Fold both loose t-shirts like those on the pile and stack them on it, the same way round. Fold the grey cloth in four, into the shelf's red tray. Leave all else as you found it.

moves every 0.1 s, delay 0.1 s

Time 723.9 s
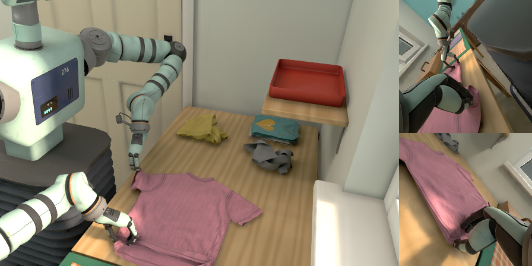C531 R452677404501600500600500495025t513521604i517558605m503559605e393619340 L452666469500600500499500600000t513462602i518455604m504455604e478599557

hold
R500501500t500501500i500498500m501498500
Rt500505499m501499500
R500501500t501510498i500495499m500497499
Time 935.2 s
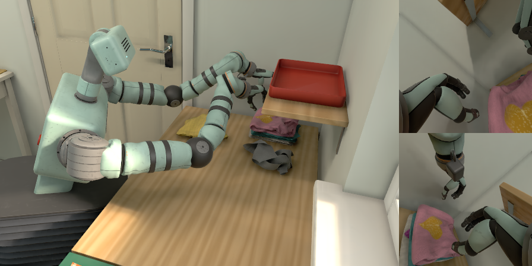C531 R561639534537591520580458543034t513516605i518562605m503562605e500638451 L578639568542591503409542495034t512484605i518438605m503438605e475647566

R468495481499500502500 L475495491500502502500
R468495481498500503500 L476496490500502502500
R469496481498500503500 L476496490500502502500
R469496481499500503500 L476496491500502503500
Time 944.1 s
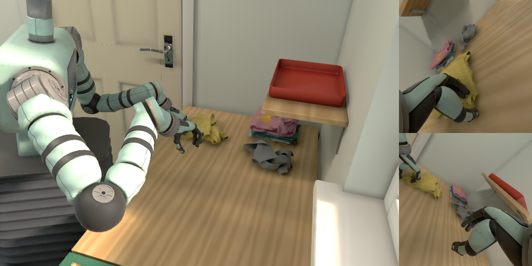C531 R495637457517598513578479559034t513516605i518562605m503562605e456610365 L484676542504600500400504496033t513484605i518439605m503438605e392656563

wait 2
Lt500497500i500502501m500502501
L499501500t500496499i500502500m500501500
Lt501489498i500506499m500504499
Lt500498500i500503500m500501500
Lm500502500
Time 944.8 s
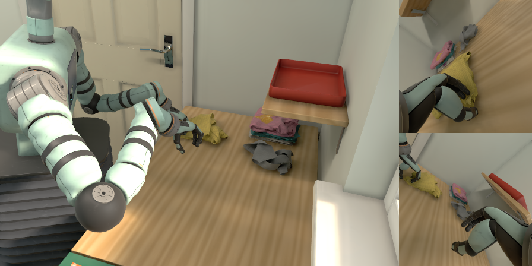C531 R495637457517598513578479559034t513516605i518562605m503562605e456610365 L484676542504600500400504496026t513479604i518441605m503440605e392656563

L499501501t500499500i500502500
Lt501489497i500508498m500504499
Lt502481494i499513496m501506499
Lt502482494i499513496m501506499
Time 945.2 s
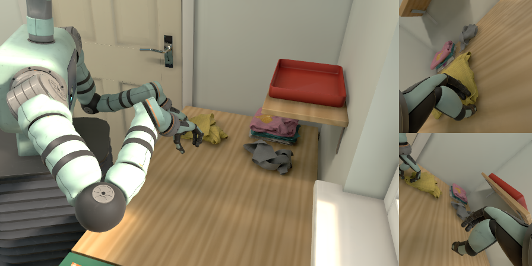C531 R495637457517598513578479559034t513516605i518562605m503562605e456610365 L484676542504600500400504496016t513473603i518446605m503443604e392656563

Lt501486495i499510497m500506499
L499500500m500505499
Lt501490496i500509497
Lt501490496i500510497m500504500
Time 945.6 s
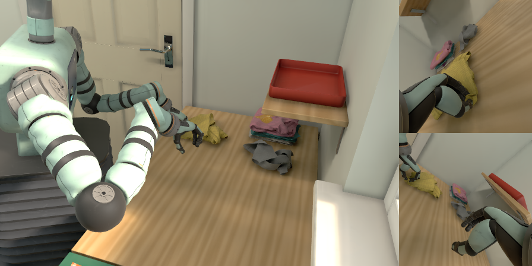C531 R495637457517598513578479559034t513516605i518562605m503562605e456610365 L484677542504600500400504496002t514464601i517451604m504449603e392656563

hold
L500500501t501489495i500511496m500504499
Lt501488495i500511496m500505499
Lt501487495i500511496
hold
Li499512496
Lt501486494m500504499
Li499513495m500505499
Lt501485494
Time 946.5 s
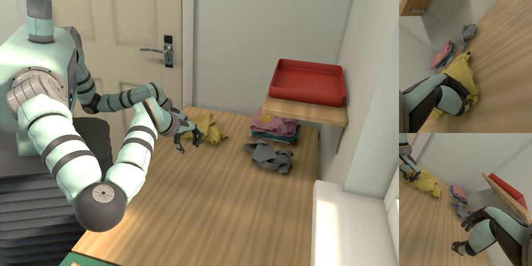C531 R495637457517598513578479559034t513516605i518562605m503562605e456610365 L484677542504600500400504496000t514464602i518452605m503451604e392656563

hold
L500499500m501505498
L502489498500501500500t501484493i499514494
L503477495500502499500
L504471494500502499500m500506498
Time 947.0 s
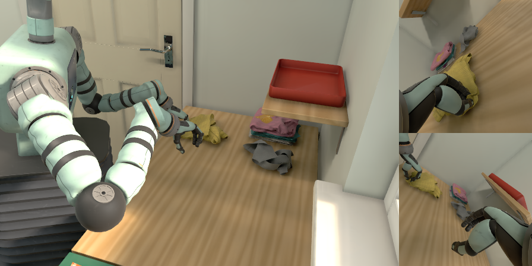C531 R495637457517598513578479559034t513516605i518562605m503562605e456610365 L485673541504600500400504497000t514464602i518452605m504452604e393656562

L504470493500502499500
L506470492500503498500
L508470490500505498500i498515494
L509471489500505499500
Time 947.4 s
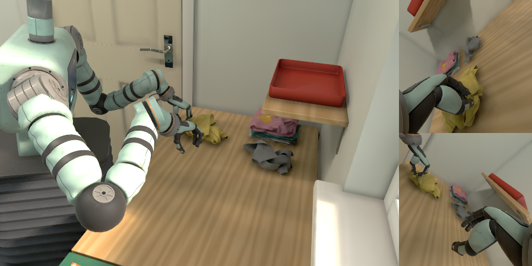C531 R495637457517598513578479559034t513516605i518562605m503562605e456610365 L488661538506600500400506501000t514464603i519452605m504452604e401655561

L509471489500504499500
L508471489500504498500t501483492m500506497
L508471489500505498500
L508471490500505498500
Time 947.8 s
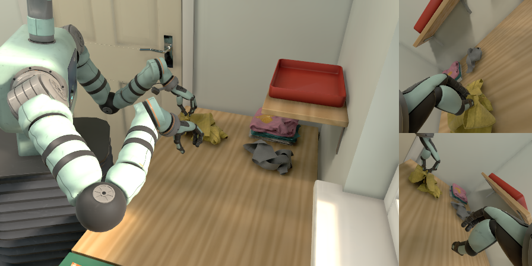C531 R496637457517598513578479559034t513516605i518562605m503562605e456610365 L492648532508600500401508508000t514464603i517452605m503453604e412653558

L508471490499504498500
L508470489499505497500
L508469490499505497500t501482492i500515494
L508468490499505497500
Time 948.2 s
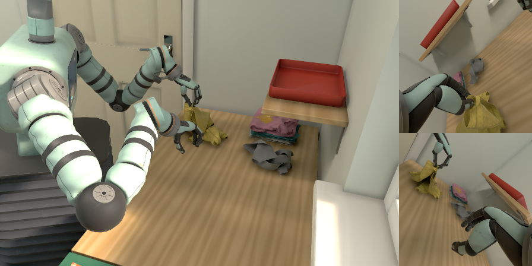C531 R495637457517598513578479559034t513516605i518562605m503562605e456610365 L497635528512599498402512516000t515465603i517452605m503453604e422649555

L508468490499506496500
L508468490499506496500
L508468490499506497500i499515493
L508468490499505497500t500481491e523480502
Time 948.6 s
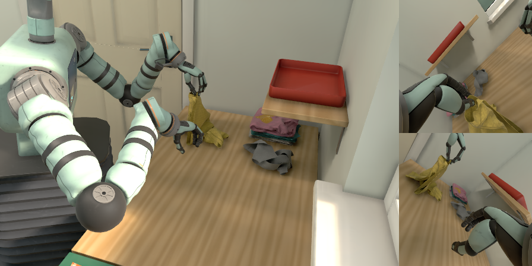C531 R495637457517598513578479559034t513516605i518562605m503562605e456610365 L501622523516599496404517524000t515465603i518453605m503454604e433642554

L508470491499505496500e520477512
L504481495e511484512
Lm501506498
hold
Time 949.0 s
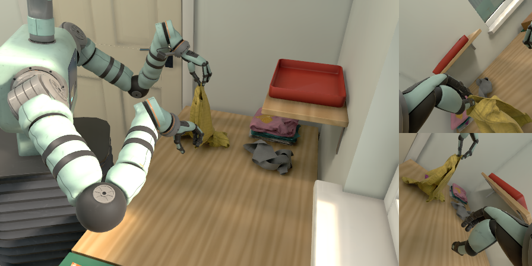C531 R496637457517598513578479559034t513516605i518562605m503562605e456610365 L504612519520598494407521529000t516465603i520453605m503453604e441633557

hold
hold
hold
L499499501
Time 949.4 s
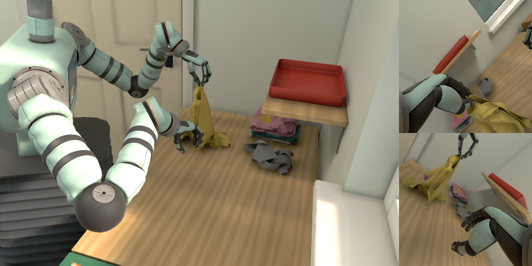C531 R495637457517598513578479559034t513516605i518562605m503562605e456610365 L504612520520598494407521529000t516465603i520453605m504454605e441633557

L499500502
hold
hold
hold
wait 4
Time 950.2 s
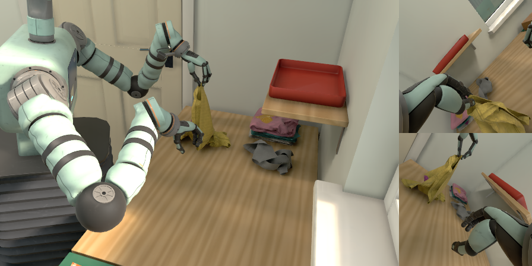C531 R495637457517598513578479559034t513516605i518562605m503562605e456610365 L504612520520598494407521529000t516465603i520453605m504454605e441634557

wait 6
B500500499
B500499491
B499498478
B499497464
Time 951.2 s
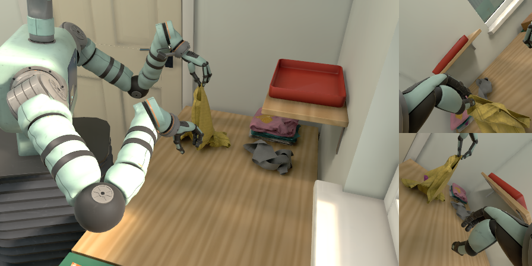C531 R495637456517598512579479558034t513516605i518562605m503562605e455610364 L505613519520598494407521530000t516465603i520453605m504454605e442634556

Lt499480491 B498496452
B498494442
B498494435
B497494430
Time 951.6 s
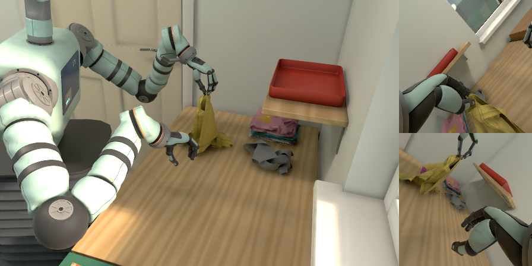C531 R491637438518598510586479547034t513516605i518562605m503562605e438610353 L509613499519598491412521543000t516465604i520453605m504454605e452634545

B497494429
B498494432
B498494439
B498495447
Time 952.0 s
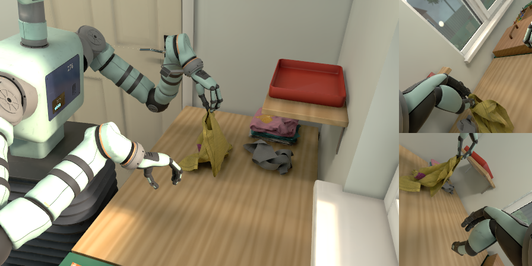C531 R480637412520598506594479527034t513516605i518562605m503562605e410610341 L511612468516598487424521561000t516465604i520453605m504454605e465634526

B499499505
B497495528
B499499529
hold
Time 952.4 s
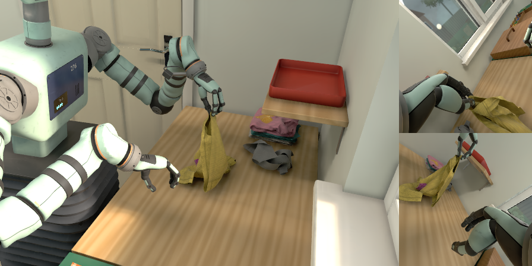C531 R480637413520598505594479526034t513516605i518562605m503562605e408610341 L511613468516598486424521562000t516465604i520453605m504454605e466634525

hold
hold
hold
hold
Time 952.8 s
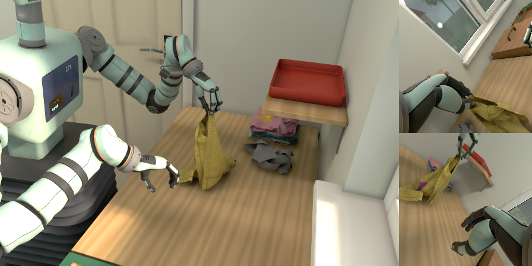C531 R480637413520598506594479527034t513516605i518562605m503562605e411611341 L511613469516598487423521561000t516465604i520453605m504454605e465634526

L496497498
hold
hold
hold
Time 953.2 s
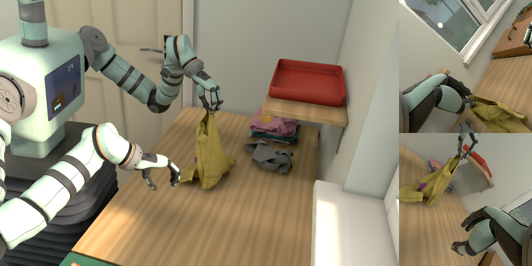C531 R480637414520598506594479528034t513516605i518562605m503562605e411610342 L511612469517598487423521561000t516465604i520453605m504454605e465634527

hold
hold
hold
hold
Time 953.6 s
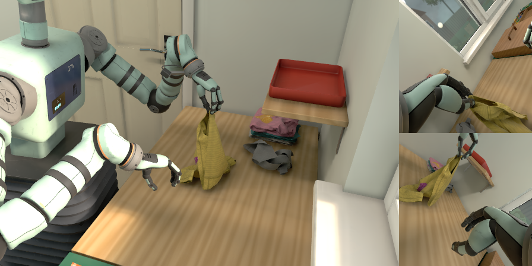C531 R481637414520598506594479528034t513516605i518562605m503562605e411610342 L511613469516598487423521560000t516465604i520453605m504454605e465634527

hold
hold
B500500502
B500500506
B500501508
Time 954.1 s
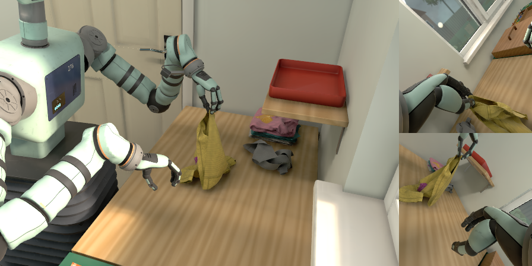C531 R481637414520598506594479528034t513516605i518562605m503562605e411610342 L511613470517598487423521560000t516465604i520453605m504454605e465634527

B500501508
B500500499
hold
hold
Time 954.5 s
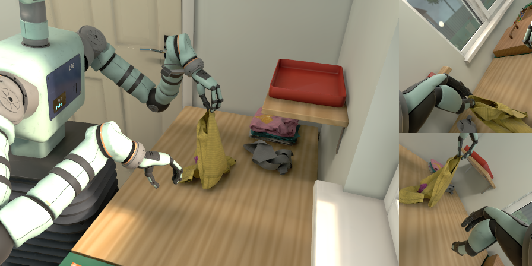C531 R481637416520598506593479529034t513516605i518562605m503562605e413610343 L511613472517598487422521559000t516465604i520453605m504454605e464634528

hold
hold
hold
hold
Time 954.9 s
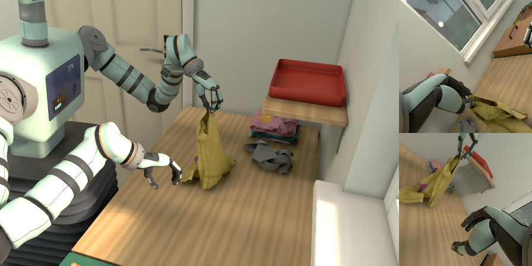C531 R481637415520598506593479529034t513516605i518562605m503562605e413610342 L511613471517598487422521559000t516465604i520453605m504454605e465634528

hold
hold
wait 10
B499502500
B498510500
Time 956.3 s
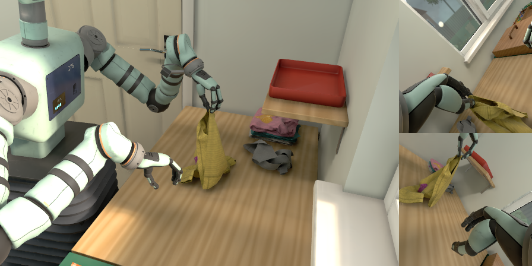C531 R481637415520598506593479529034t513516605i518562605m503562605e413610342 L511613471517598487422521559000t516465604i520453605m504454605e465634528

B497516500
B497514500
B499506496
B500500483
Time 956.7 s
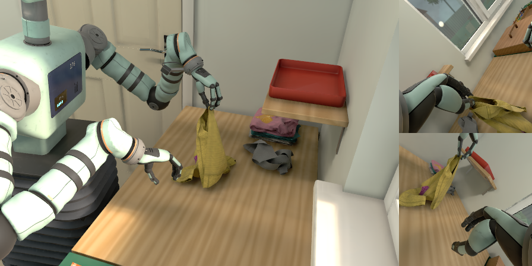C531 R481637421520598506593479529034t513516605i518562605m503562605e413611348 L511613477517598487422521559000t516465604i520453605m504454605e464634534

B500499465
B500499454
B500500455
B500500465
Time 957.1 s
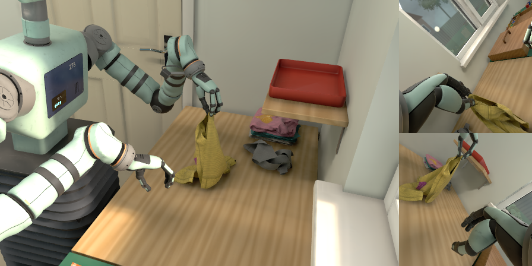C531 R475637411520598505596479520034t513516605i518562605m503562605e400610345 L510613464515598486428521567000t516465604i520453605m504454605e469634525

B500500483
hold
hold
hold
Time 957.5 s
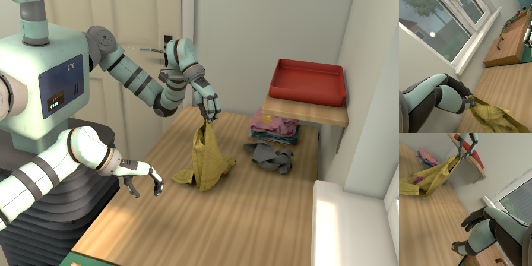C531 R471637406521598503597479514034t513516605i518562605m503562605e392610345 L509612456514598485433521571000t516465604i520453605m504454605e472634520

hold
hold
hold
hold
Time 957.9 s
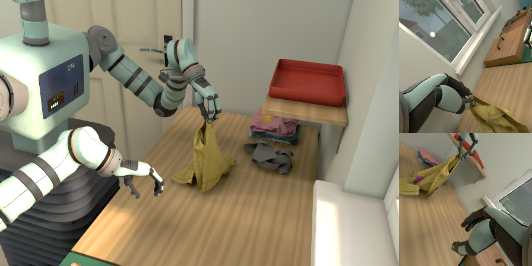C531 R471637405521598503597479514034t513516605i518562605m503562605e392610344 L509612456514598485433521571000t516465604i520453605m504454605e472634520

hold
hold
hold
hold
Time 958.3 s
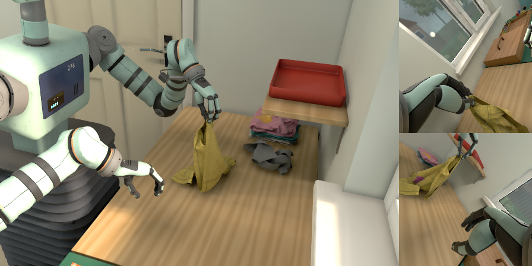C531 R471637406521598503597479514034t513516605i518562605m503562605e392610345 L509613456514598485433521571000t516465604i520453605m504454605e472634520

hold
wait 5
R500499502501501500500t500501500
R504503507505504500500t500504500i500498500m500499500
R508508512509508501500t500508499i500495500m500498500
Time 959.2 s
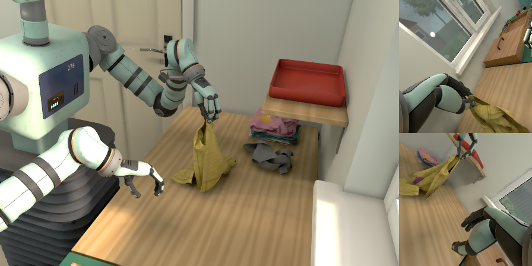C531 R471637406521598505597479512034t513516605i518562605m503562605e392611345 L509612456514598485433521571000t516465604i520453605m504454605e472634520

R510510514511509501500t500502500i500499500m500499500
R511510515511509501500t500506499i500496499m500497500
R511510515511510501500t500498500i500501500m500499500
R510510515511510501500t500499500i500500501m500499500
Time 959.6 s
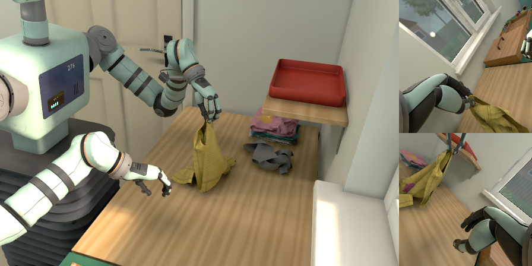C531 R476642413520596518598481495025t513522604i518559605m503560605e396620350 L509613456514598485433521571000t516465604i520453605m504454605e472634520

R509510514511509501500i500501500
R510510514511509500500
R510510515512510500500t500504500i500497499m500499500
R510510515512510501500t500501500i500498500m500498500
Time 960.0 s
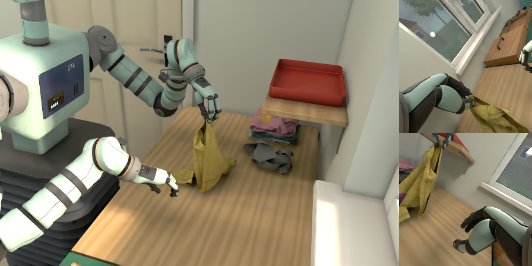C531 R481648419522592532596485477027t513520604i518559605m503560605e399630357 L509613456514598485433521571000t516465604i520453605m504454605e472634520

R510510514511509501500t500503500m500499500
R510510514510509500500t500508498i500495499m500497499
R509509514509510498500t500501500i500501500m500500501
R508508513508511496500t500503500i500498500m500498500
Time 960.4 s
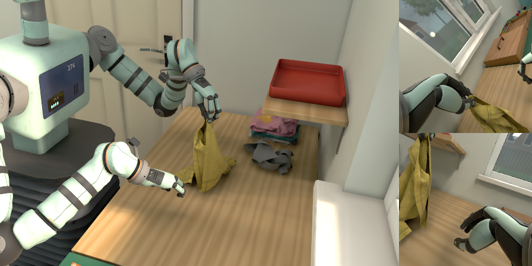C531 R486653426527586543592491461018t513525603i518555605m504558605e400638366 L509613456514598485433521571000t516465604i520453605m504454605e472634520

R507507513508512495500t500495501i500502501m500500501
R507507513508512494500t500497501i500502501
R508507513508511494500i500501500
R508507513507511495500m500499500
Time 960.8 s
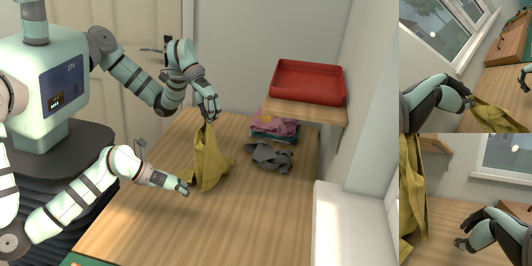C531 R490656432541578548583491444022t513523604i518557605m504557606e398647377 L509613456514598485433521571000t516465604i520453605m504454605e472634520

R508508513507511495500i500499500
R508508513508511495500i500499500e498511524
R508507513508512494500e499509525
R508507513508512495500
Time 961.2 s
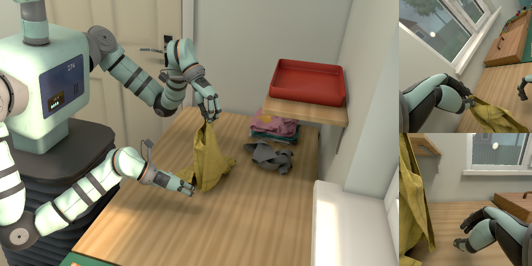C531 R495660437555568549571493430022t513522605i518557605m504556605e397653389 L509613456514598485433521571000t516465604i520453605m504454605e472634520

R508507513508511495500
R508507513507511495500t500501500m500499500
R508508512507511495500i500499500
R508507512507511495500
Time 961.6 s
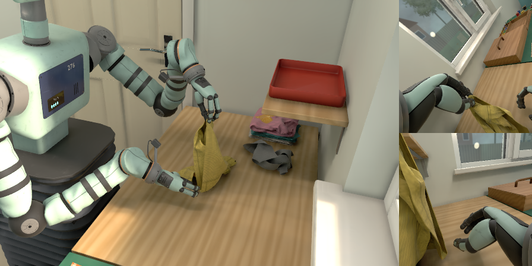C531 R499663443568558545557497418021t513522605i518556605m504556605e396657402 L509613457514598485433521571000t516465604i520453605m504454605e472634520

R504503508505507497500
hold
hold
hold
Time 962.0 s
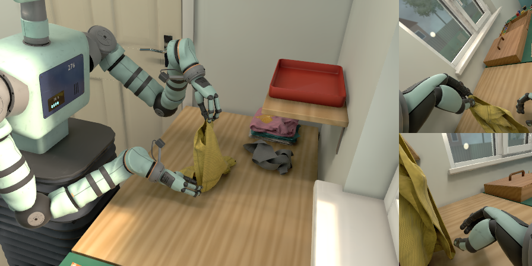C531 R501665446573553543550500414020t513523605i518555605m504556605e395658410 L509613457514598485433521571000t516465604i520453605m504454605e472634520

hold
hold
R500499499
hold
hold
